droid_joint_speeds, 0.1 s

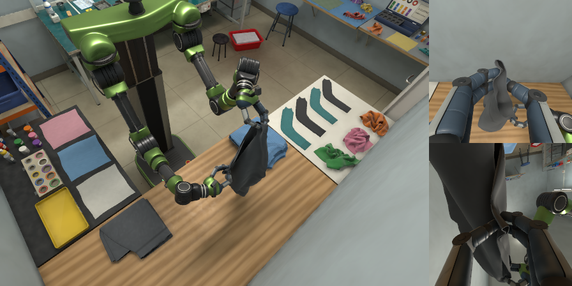R joints 3 36 72 72 -68 -156, 698 -17 1184, -20 97 -10, -98 -19 12, 0, tips 0 -6 141, 12 8 145, -12 7 144. L joints -5 55 111 43 -97 100, 725 80 1469, 89 -13 -44, -11 -99 7, 0, tips 0 3 141, 12 -9 145, -12 -9 145. Torso joints 687. Base. Camera 982 -423 2160, -37 39 -84, 65 76 7

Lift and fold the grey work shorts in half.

[0.04, 0.04, 0.06, -0.16, -0.05, 0.02, 1.00, 0.000, 0.000, 0.000, 0.000, 0.000, 0.000, 0.000, 0.000, 0.000, -0.02, -0.02, -0.02, -0.12, 0.08, 0.12, 1.00, 0.000, 0.000, 0.000, 0.000, 0.000, 0.000, 0.000, 0.000, 0.000, 0.000, 0.000, 0.000, 0.00]
